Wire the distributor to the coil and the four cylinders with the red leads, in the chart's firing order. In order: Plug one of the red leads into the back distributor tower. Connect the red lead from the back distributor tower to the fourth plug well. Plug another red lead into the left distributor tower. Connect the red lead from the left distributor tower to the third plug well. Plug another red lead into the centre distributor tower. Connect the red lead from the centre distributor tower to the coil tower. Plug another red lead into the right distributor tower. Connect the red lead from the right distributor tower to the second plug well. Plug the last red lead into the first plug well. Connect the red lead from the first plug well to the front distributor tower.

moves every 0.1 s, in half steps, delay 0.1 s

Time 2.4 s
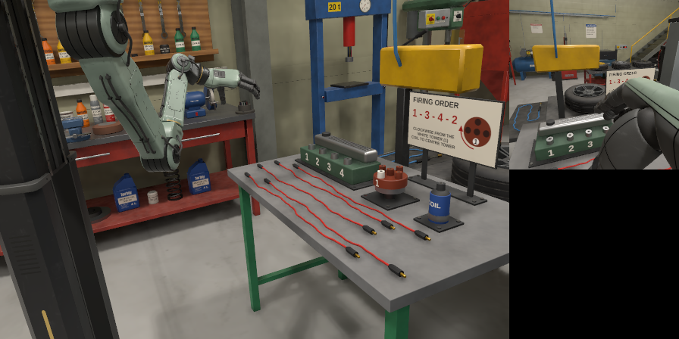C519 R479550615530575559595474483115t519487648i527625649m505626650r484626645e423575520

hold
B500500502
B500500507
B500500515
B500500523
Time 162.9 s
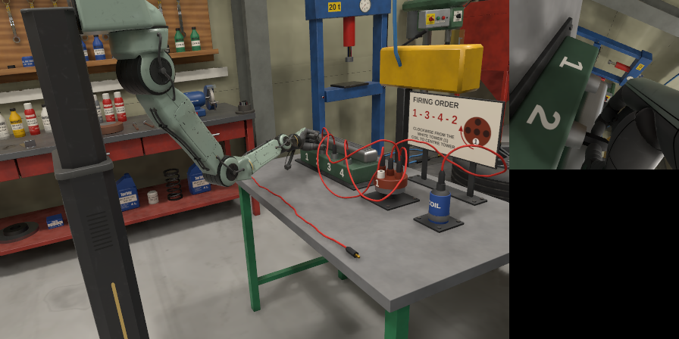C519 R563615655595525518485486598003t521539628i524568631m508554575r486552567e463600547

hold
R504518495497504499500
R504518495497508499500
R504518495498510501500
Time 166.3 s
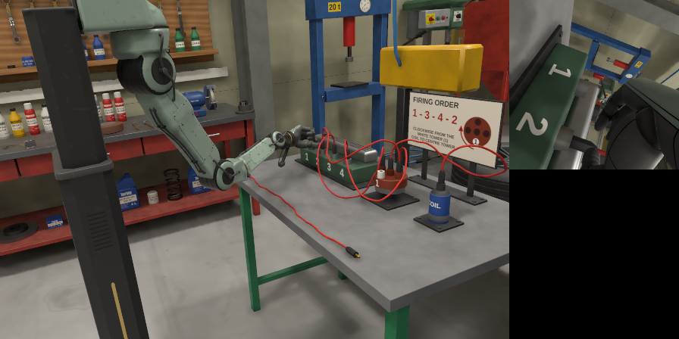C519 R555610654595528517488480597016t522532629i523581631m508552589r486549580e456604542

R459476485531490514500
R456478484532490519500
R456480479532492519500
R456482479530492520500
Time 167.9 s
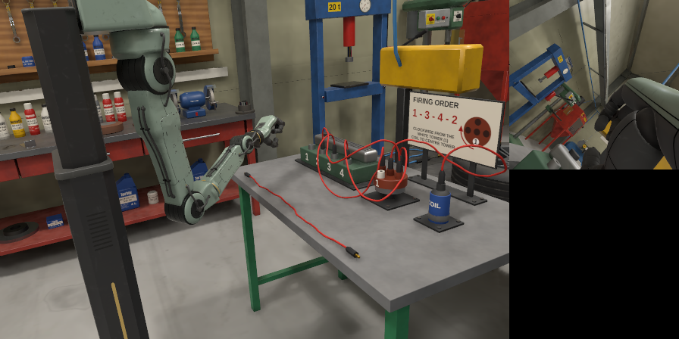C519 R511597638555556561525419553016t522532629i523581631m508552589r486549580e434616513

R444490487509502536500
R444494491506502538500
R443500494503504537500
R443506501501506537500
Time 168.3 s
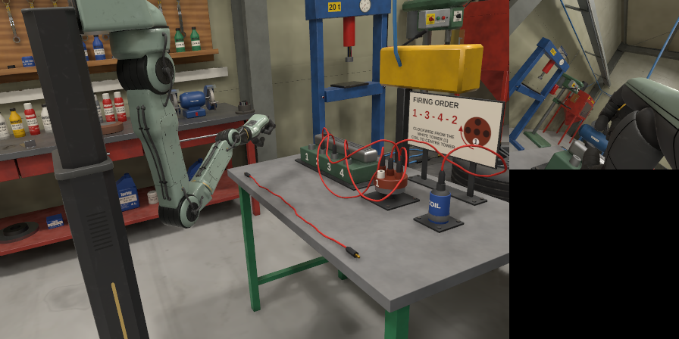C519 R498595636539566564548426547016t522532629i523581631m508552589r486549580e432616511

R445514509496506537500
R452524521493508536500
R458536527491508536500
R464546530488510535500
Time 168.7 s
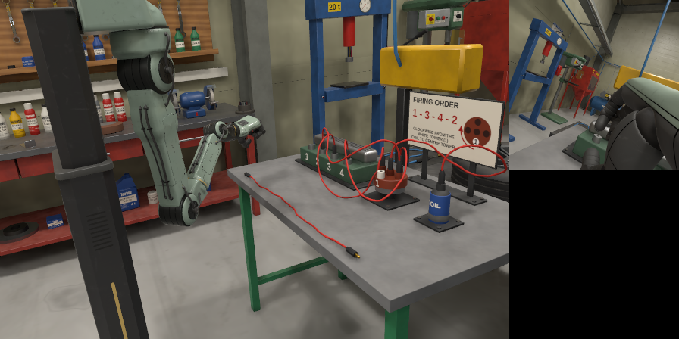C519 R486600638523576561569443545016t522532629i523581631m508552589r486549580e432616516

R471552526487512533500
R479558524483512531500
R489564520479514528500
R495568519478516526500
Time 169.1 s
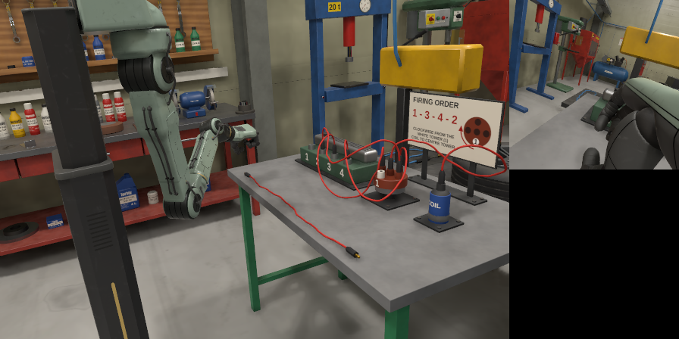C519 R479613643508586550584467543016t522532629i523581631m508552589r486549580e434614525

R500570516476516523500
R501570513474516520500
R500566512477516516500
R499556510486510508500
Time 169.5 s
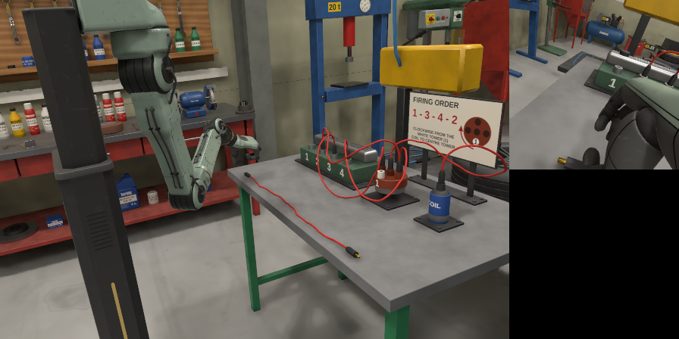C519 R479629646498594534593489535016t522532629i523581631m508552589r486549580e436611535

R499540505
R498520501
hold
R500500500
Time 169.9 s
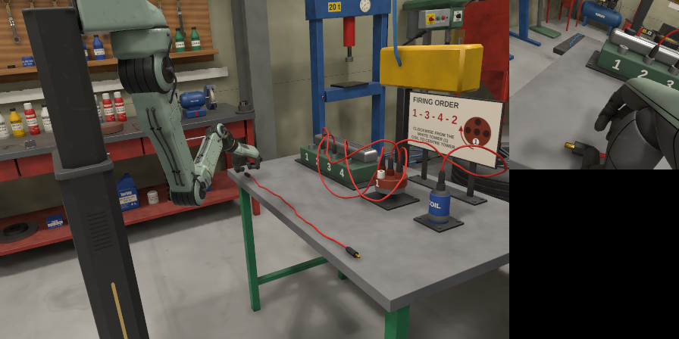C519 R478636647497595530594492533016t522532629i523581631m508552589r486549580e435611536

hold
R501506502500498500500
R501522506500490500500
R502538508500486500500
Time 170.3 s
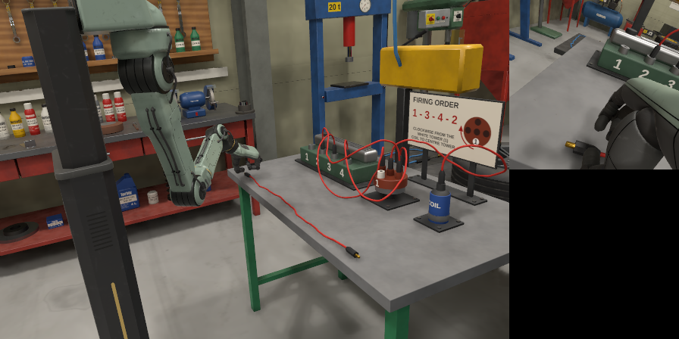C519 R478638648496595530593492536016t522532629i523581631m508552589r486549580e436611535

R501540506500490500500
R501532502
R500516500
R499508498
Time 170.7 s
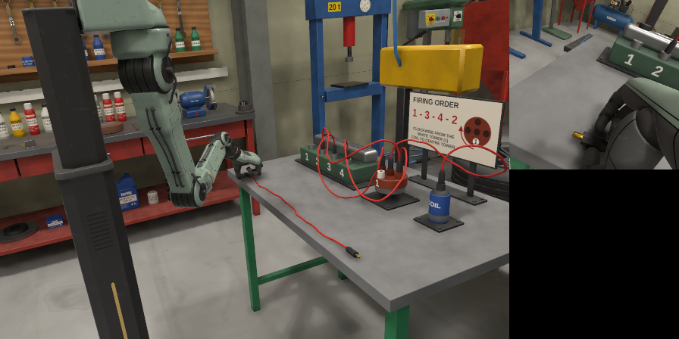C519 R478644649495595530591492540015t522532628i523581631m508552589r486549580e436611534

hold
hold
Rt500500501i500498500
Rt500503501i501495500
hold
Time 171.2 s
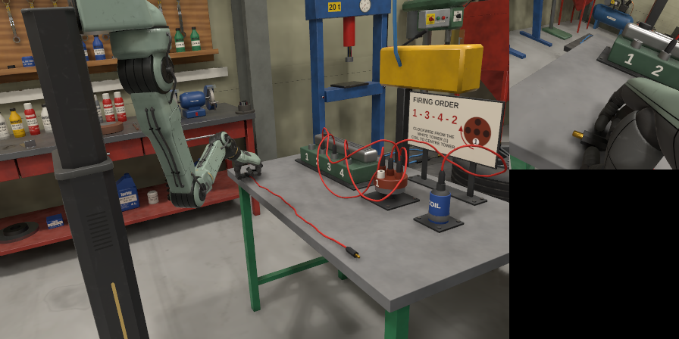C519 R478644649495595530591493540014t522533628i523580631m508552589r486549580e436611534

Rt500503501i501495500
Rt499503501i500495500
Ri500495500
Rt499502501i500495500
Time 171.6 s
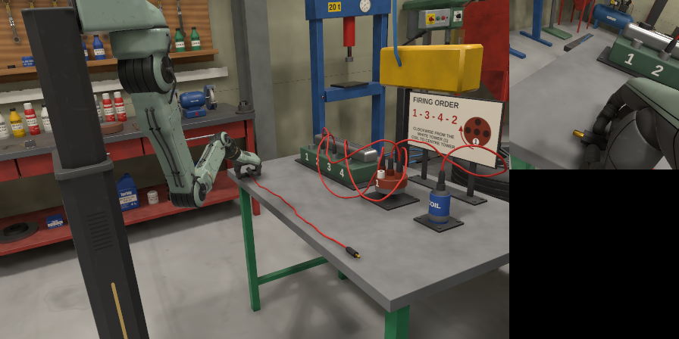C519 R478644649495595530591493540007t523536628i524573631m508552589r486549580e436611534

Rt500502501i501495500
Rt500504498i501495497m500500499r500500499
Rt501514494i503487492m500500497r500500496
Rt502522488i504479485m500500496
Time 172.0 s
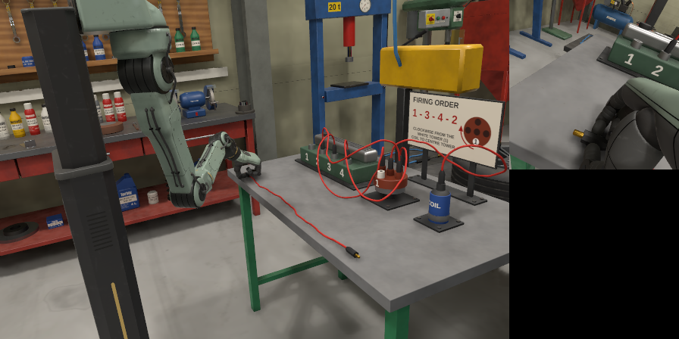C519 R478644649495595530591493540004t523538628i524570630m508552589r486549579e436611534

Rt503523488i505478485m500500496r500500496
R502500499502500499500t503524488i504477485m500500496r500500497
R506482499503498498500i504477486m500500496r500500497
R510460501509494495500m500500496r500501497
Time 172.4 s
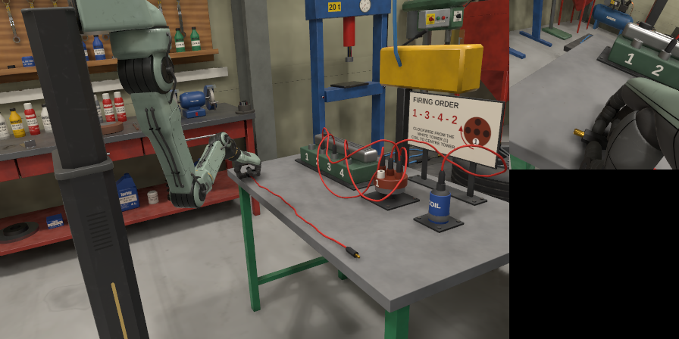C519 R479644649495595530591492540002t523540627i525569629m508552584r486549574e436611533

R510440501517486490500t503520491i504481489m500500496r500501497
R512432500521482485500t502516493i503484491m500500496r500501497
R513428499523482480500t501512495i502488494m500500496r500501497
R514432501523482475500t502514494i503486492m500500497r500501497
